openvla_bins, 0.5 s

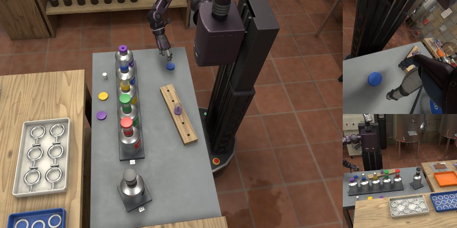R -31 -323 1532, -4 53 85, 49 75 -45, 70, tips 13 -2 105, 20 81 106, 6 81 106, -8 34 55, -18 33 50. Base. Camera 1250, 4 -53 -85

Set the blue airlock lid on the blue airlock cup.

148 146 170 129 116 108 222 128 128 128 128 128 128 128 128 128 128 128 128 128 128 128 128 128 128
